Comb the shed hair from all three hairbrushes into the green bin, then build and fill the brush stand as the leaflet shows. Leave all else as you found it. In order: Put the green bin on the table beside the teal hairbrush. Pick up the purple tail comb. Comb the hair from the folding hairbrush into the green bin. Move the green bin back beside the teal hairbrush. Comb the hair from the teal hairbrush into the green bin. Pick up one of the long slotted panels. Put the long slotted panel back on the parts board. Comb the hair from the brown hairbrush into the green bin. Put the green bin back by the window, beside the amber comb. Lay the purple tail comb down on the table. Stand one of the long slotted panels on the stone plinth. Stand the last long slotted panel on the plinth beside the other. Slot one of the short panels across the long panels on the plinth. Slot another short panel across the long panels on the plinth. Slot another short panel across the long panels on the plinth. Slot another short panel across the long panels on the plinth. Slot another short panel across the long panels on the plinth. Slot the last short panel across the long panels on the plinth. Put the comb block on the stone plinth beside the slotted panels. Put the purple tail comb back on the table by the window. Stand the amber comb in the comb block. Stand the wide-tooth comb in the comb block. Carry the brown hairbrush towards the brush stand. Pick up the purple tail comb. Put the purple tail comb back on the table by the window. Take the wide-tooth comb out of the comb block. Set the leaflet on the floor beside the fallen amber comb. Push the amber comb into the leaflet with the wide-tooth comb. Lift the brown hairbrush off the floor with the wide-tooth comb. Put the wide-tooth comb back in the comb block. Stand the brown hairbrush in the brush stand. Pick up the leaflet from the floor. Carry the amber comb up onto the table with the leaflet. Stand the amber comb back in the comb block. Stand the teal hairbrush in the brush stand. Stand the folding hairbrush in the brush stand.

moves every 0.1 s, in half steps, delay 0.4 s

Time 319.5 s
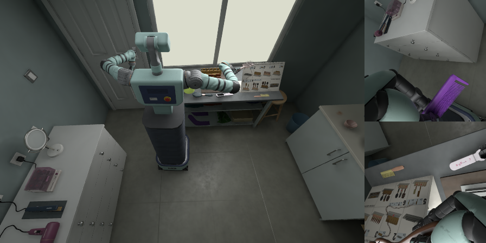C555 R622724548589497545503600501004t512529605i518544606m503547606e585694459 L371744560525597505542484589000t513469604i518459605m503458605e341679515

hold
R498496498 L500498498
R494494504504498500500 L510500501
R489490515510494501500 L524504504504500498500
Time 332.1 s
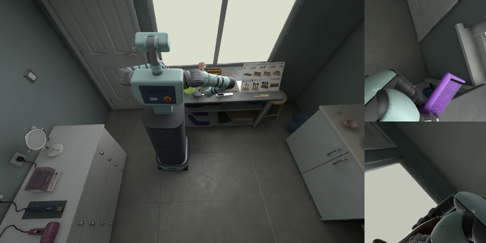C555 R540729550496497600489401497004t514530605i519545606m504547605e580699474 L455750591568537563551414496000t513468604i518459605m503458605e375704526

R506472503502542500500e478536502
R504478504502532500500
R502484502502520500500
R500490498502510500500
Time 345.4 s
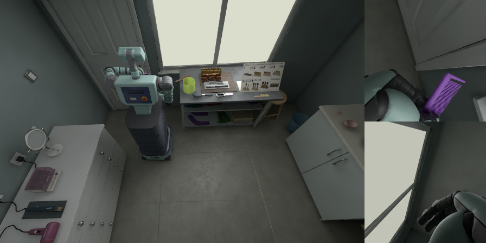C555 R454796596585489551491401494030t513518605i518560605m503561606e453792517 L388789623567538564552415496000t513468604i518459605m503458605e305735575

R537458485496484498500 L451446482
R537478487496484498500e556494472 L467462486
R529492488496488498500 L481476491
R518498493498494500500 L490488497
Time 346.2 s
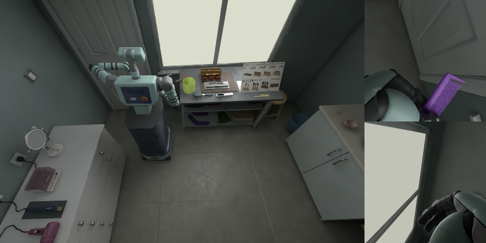C555 R460773592578492563491400499030t513518605i518560605m503561606e472792504 L364766615567538564552415496000t513468604i518459605m503458605e282715560

hold
L504496498
hold
hold
L502496498
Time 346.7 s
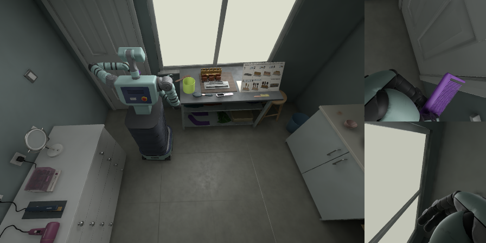C555 R460773592577493563491400499030t513518605i518560605m503561606e473792504 L363766615567538564552415496000t513468604i518459605m503458605e281714560

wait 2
R502494498e492500497 L500492498
R502482498e473492482 L500482498e502486498
R500468496e460478475 L502468496502500500500e504472494
R500458496502500500500e456464475 L502456496e505460492
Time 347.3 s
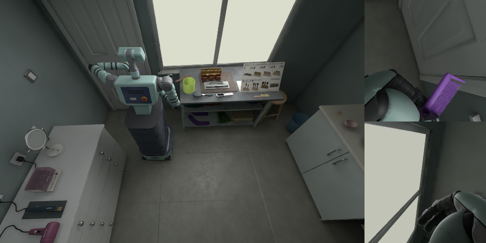C555 R460773592577492563491400499030t513518605i518560605m503561606e473792504 L363766615567538564552415496000t513468604i518459605m503458605e282714560

R502450496e456458477 L500448496e505452490
R502444498e458456479 L500444498e505450490
R502450498e465456485 L502448498e505452492
R500456498e473456490 L502456498e506456494
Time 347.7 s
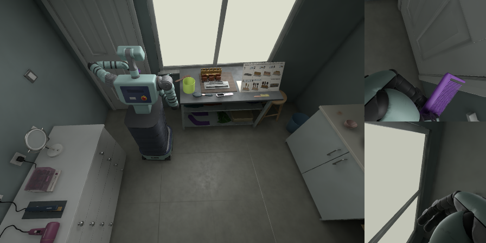C555 R460768592577492563491400499030t513518605i518560605m503561606e468790500 L364761615567537564552415496000t513468604i518459605m503458605e282711559

R500458500e475456492 L502458500e506458494
R502458500e475456494 L502458500e506458494
R502456498e475456492 L502456498e504456494
R502458496e477456492 L502458496e504458494
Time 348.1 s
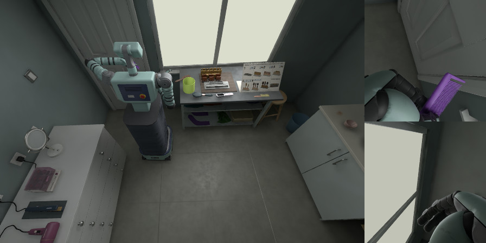C555 R460757591577492563491400498030t513518605i518560605m503561606e460781496 L363749615567537564552415496000t513468604i518459605m503458605e283700557

R500460498e477456494 L500458498e504460494
R500460498e478456496 L500460498e504460494
R502462498e475456494 L502460498e504460496
R502462498e473456494 L502460500e504460496
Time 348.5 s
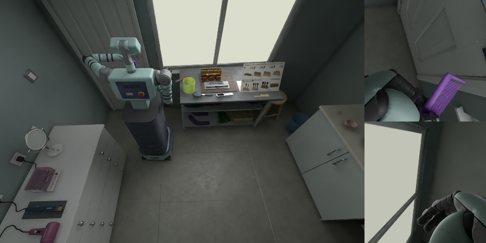C555 R460748592577492563491400498030t513518605i518560605m503561606e454771494 L364740615567537564552415496000t513468604i518459605m503458605e284690555

R502468498498500500500e472456496 L502466500e506462498
R500478500e474458498 L502478498e504470498
Re476476500 L502490498498500500500
L502498498
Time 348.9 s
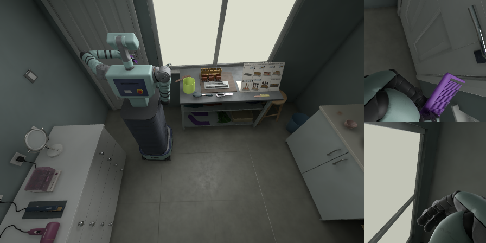C555 R460740592577492563491400498030t513518605i518560605m503561606e449761492 L363732615567538564552415496000t513468604i518459605m503458605e284681554

R502498498
hold
hold
R510496497498494500500
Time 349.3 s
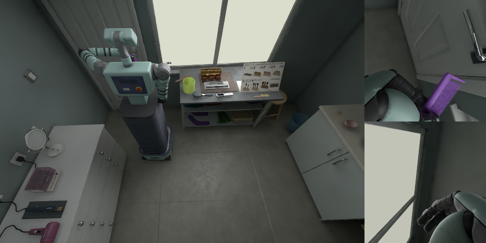C555 R460736592577492563491400499030t513518605i518560605m503561606e443753492 L363729615567538563552414497000t513468604i518459605m503458605e285674553

R516500497494486498500e541506483
R528504494488476497500e580506472
R538504495484468495500e603502462
R546506495481460493500
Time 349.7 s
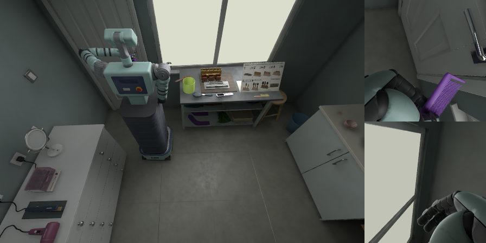C555 R460736592577492564491400499030t513518605i518560605m503561606e443754491 L363729615567538563552414497000t513468604i518459605m503458605e285675554

R550508494479456492500 L502496498
R550508496477454492500
R550508496477454492500
R550506496477454492500
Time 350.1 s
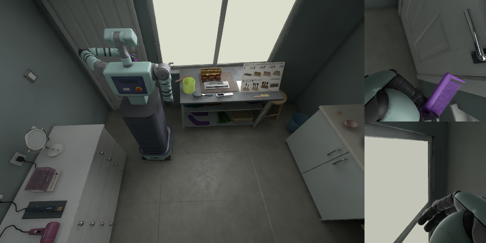C555 R466738592562498578487401507030t513518605i518560605m503561606e458754485 L363729615567538563552414496000t513468604i518459605m503458605e285675553

R552506498477454492500
R552508498477454492500
R550506500477454492500
R550506500477454492500
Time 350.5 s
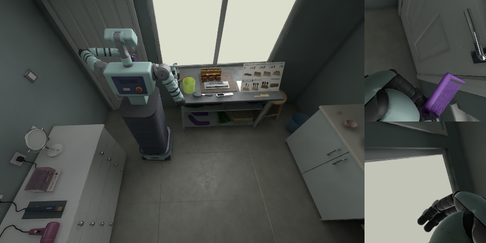C555 R476741592532510594476404518030t513518605i518560605m503561606e485748477 L364729615567538563552414496000t513468604i518459605m503458605e285675553

R550506500477454492500
R550504502477454492500
R548504502477454492500
R548506502477454492500
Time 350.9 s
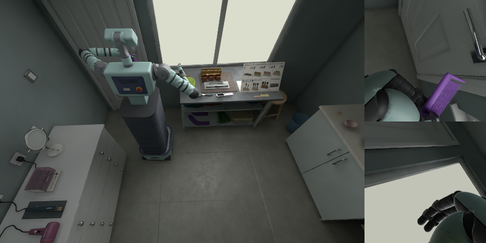C555 R486744592498526597463410523030t513518605i518560605m503561606e514727480 L364729615567538563552415496000t513468604i518459605m503458605e285675553

R548506504477454492500
R548506504475452492500
R544506503475452492500
R538508501475456490500
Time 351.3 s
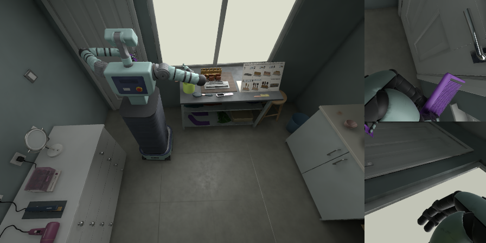C555 R496746592468542585450417522030t513518605i518560605m503561606e528704492 L364729615567538563552415497000t513468604i518459605m503458605e285675553

R532512496475460486500
R519516483476464478500
R504522468476468472500
R489528455477474466500
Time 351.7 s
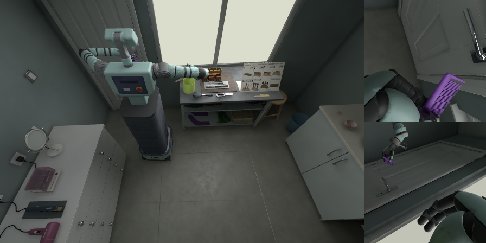C555 R505749592447556564439423517030t513518605i518560605m503561606e528699507 L364729615567538563552415496000t513468604i518459605m503458605e285675553

R482532445479478459500
R486528445479480457500
R494524452479480459500
R518514469482480467500
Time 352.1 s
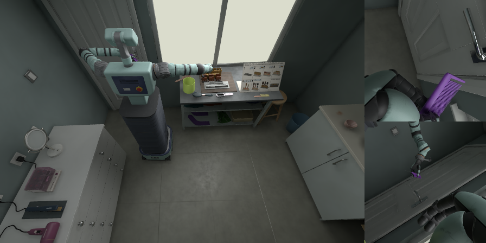C555 R511755587445577533421439511030t513518605i518560605m503561606e525698518 L364729615567538563552415497000t513468604i518459605m503458605e285675553

R543504485482480473500
R556500498484482479500
R556502504489486485500
R538514505493490490500
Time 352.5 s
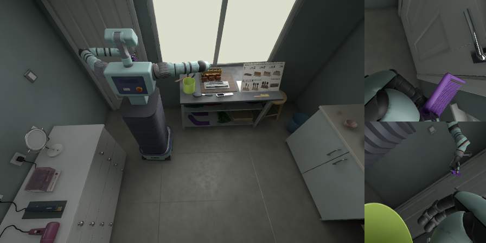C555 R511762575468594513406467506030t513518605i518560605m503561606e528688514 L364729615567538563552415496000t513468604i518459605m503458605e285675553

R518522503496494494500
R504522502
R494518500
R494508498
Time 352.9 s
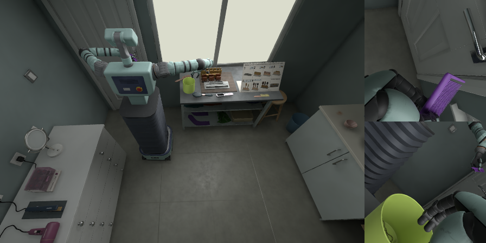C555 R523763575481598501402481498030t513518605i518560605m503561606e526688521 L364729615567538563552415497000t513468604i518459605m503458605e285675553

hold
hold
hold
hold
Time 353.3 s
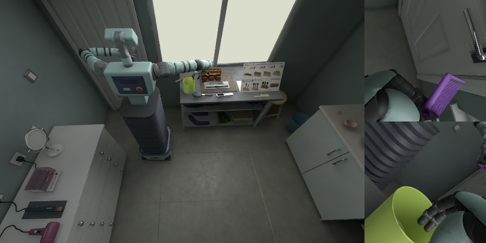C555 R525768575482598499402482496030t513518605i518560605m503561606e523693526 L364729615567538563552415496000t513468604i518459605m503458605e285675553

R496496498
R494496498
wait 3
R496504498
R494512496
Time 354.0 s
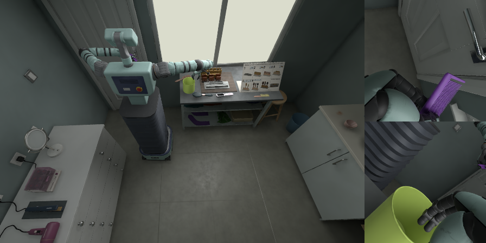C555 R524768575483598499402483496030t513518605i518560605m503561606e523693526 L364729615567538563552415496000t513468604i518459605m503458605e285675553

R492522497
R490528499502498498500
R492528499
R492526497
R494518496500500500500
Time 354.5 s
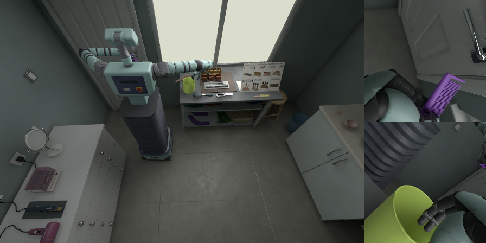C555 R524770575483598499402482496030t513518605i518560605m503561606e523694526 L364729615567538563552415496000t513468604i518459605m503458605e285675553

R496510498
R498504498
hold
hold
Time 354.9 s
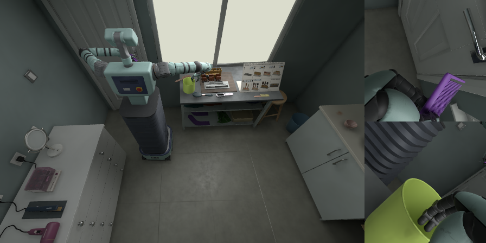C555 R522777575483599499402483495030t513518605i518560605m503561606e520699528 L364729615567538563552415496000t513468604i518459605m503458605e285675553

hold
Rt500505500i500495500m500494500
hold
Rt500505500i500495500m500494500
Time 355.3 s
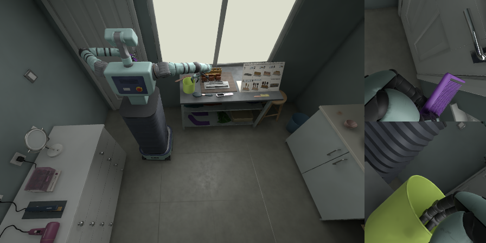C555 R522779575483599499402483495030t513518605i518560605m503561606e519701529 L364729615567538563552415496000t513468604i518459605m503458605e285675553

Rt500505500i500494500m500494500
Ri500495500m500494500
Rt499505500i500494500m500494500
Rt499505500i500494500m500494500
Rt500505500i500494500m500494500
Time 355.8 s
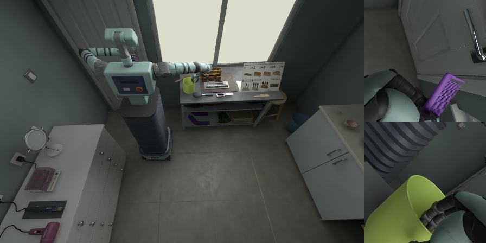C555 R522779575483599499402483495019t513523605i518555605m503555606e519701529 L364729615567538563552415496000t513468604i518459605m503458605e285675553

Rt500505500i500494500m500494500
Rt500505499i499494499m500495499
Rt500503500m500498499
Rt501508497i499495498m500496498
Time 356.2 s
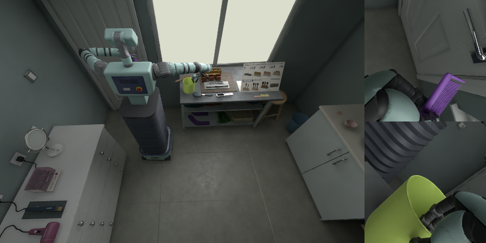C555 R522779575483599499402483495006t513529605i518548606m503547606e519701529 L364729615567538563552415496000t513468604i518459605m503458605e285675553

Rt502516494i499491496m500494497
Rt502521491i499487494m501492496
hold
Rt502520491i499487494
hold
Rm500492495
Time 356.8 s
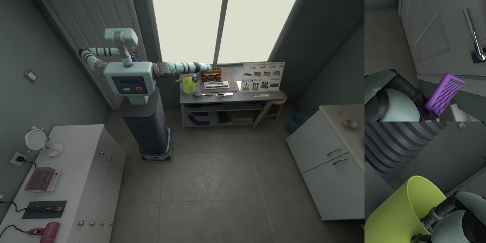C555 R522779575483599499402483495000t513532604i517543605m503544606e519701529 L364729615567538563552415496000t513468604i518459605m503458605e285675553

hold
hold
hold
hold
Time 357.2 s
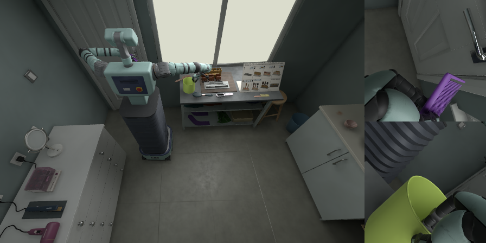C555 R522779575483599499402483495000t512533604i515543605m504543606e519701529 L364729615567538563552415496000t513468604i518459605m503458605e285675553

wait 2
R498492498
R498488498
R498478498
R498468496i502486494m500493497
R498458496
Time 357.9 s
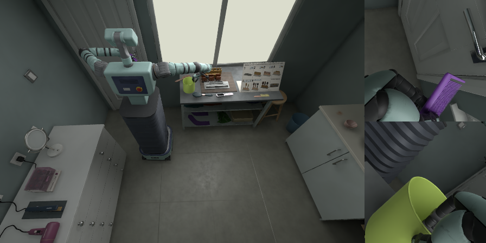C555 R522779575483599499402483495000t512533604i514543605m504543605e519701529 L364729615567538563552415496000t513468604i518459605m503458605e285675553

R498452498
R498456498
R496466498t502519492m500491495
R496478498
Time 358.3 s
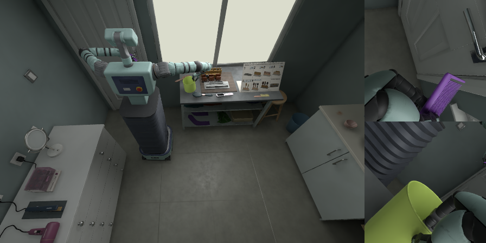C555 R522774575483599499401483495000t512533604i515544605m504543606e521697527 L364729615567538563552415496000t513468604i518459605m503458605e285675553

hold
hold
hold
hold
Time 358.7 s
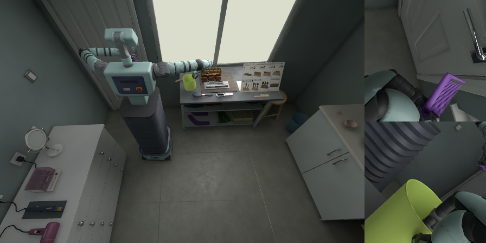C555 R522767575484599499401484495000t512533604i516543605m505543606e524691524 L364729615567538563552415496000t513468604i518459605m503458605e285675553

hold
R498488498500494500500
R500476498502484500500
R502462500504472500500
R504450500504460500500
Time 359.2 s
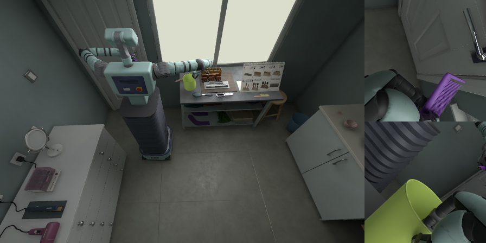C555 R522766575483599499402483495000t512533604i516543605m505543606e525691524 L364729615567538563552415496000t513468604i518459605m503458605e285675553

R504440500504452500500
R506436500504448498500
R506434500504446498500
R504432500504446500500
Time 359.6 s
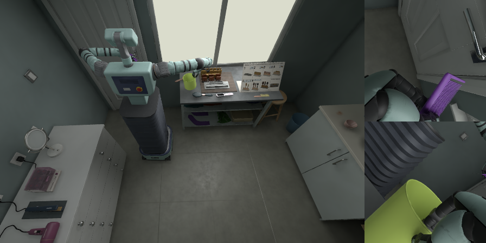C555 R523763575483599499402483487000t512533604i516543605m505543606e524689526 L364729615567538563552415496000t513468604i518459605m503458605e285675553

R504432500504446500500
R506432500504446498500
R506432500504444498500
R506434498504444498500
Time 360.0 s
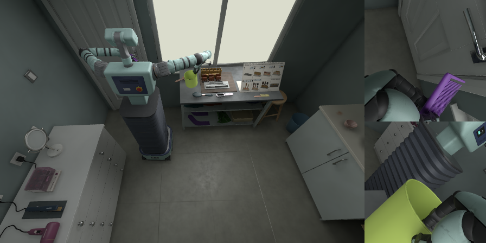C555 R525750576486599497416486447000t512533604i516543605m505543606e522681531 L364729615567538563552415497000t513468604i518459605m503458605e285675553

R504434498504446498500
R504432500504446500500
R506432498504446500500
R506434498504446498500
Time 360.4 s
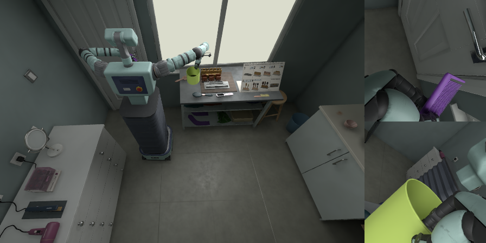C555 R527736576488599495444489418000t512533604i516543605m505543606e520671535 L364729615567538563552415496000t513468604i518459605m503458605e285675553

R506434500504446498500
R506434500504446498500
R504434498504446498500
R504434498504446498500
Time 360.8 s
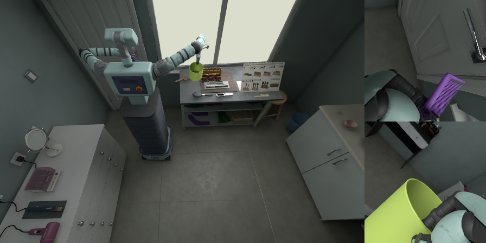C555 R528722576491599495482494402000t512533604i516543605m505543606e518659534 L364729615567538563552415496000t513468604i518459605m503458605e285675553

R506434500504446498500
R506436500504446498500
R506440498504452498500
R506446498502458500500
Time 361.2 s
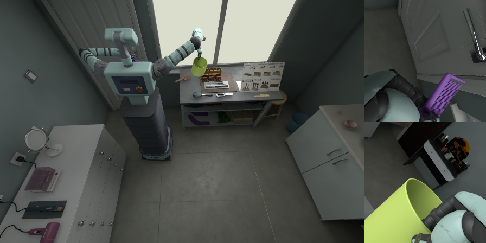C555 R530708577494600496523498403000t512533604i516543605m505543606e517648530 L364729615567538563552415496000t513468604i518459605m503458605e285675553

R504460500502468500500
R502474500502480498500
R500486498500490498500
hold
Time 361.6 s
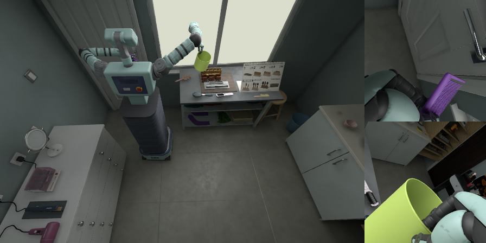C555 R532694577497600498559500419000t512533604i516543605m505543606e517640523 L364729615567538563552415496000t513468604i518459605m503458605e285675553

R498496498
hold
hold
hold
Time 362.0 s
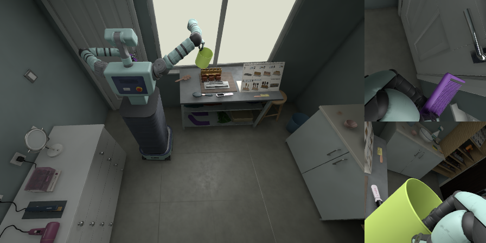C555 R533689577498600499572501431000t512533604i516543605m505543606e517637520 L364729615567538563552415496000t513468604i518459605m503458605e285675553

hold
B498497502
B493492504
R502496494 B488486507
B484480509
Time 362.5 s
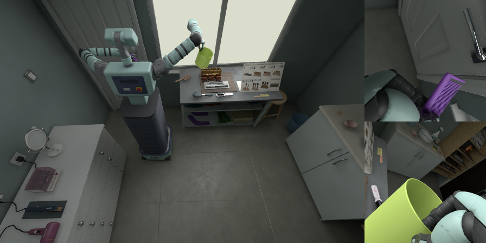C555 R533689577498600498572501431000t512533604i516543605m505543606e517637520 L364729615567538563552415496000t513468604i518459605m503458605e285675553

B479474512
B474469515
B470464517
B467459519
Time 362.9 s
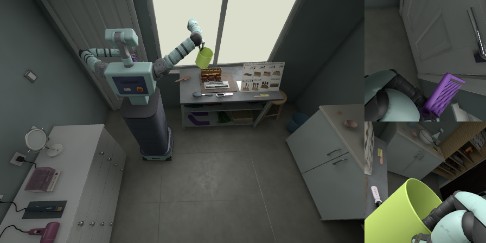C555 R534688577498600498573500432000t512533604i516543605m505543606e520637518 L364729613567538564551414497000t513468604i518459605m503458605e288675549

B465455521
B462452523
B459450524
B458447525
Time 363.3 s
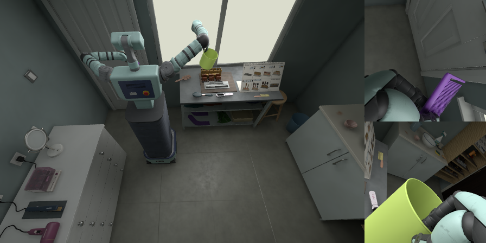C555 R543688570498600498576500435000t512533604i516543605m505543606e531637512 L373729599564538567552414499000t513468604i518459605m503458605e298675533

B457446526
B456445526
B456444526
B457445526
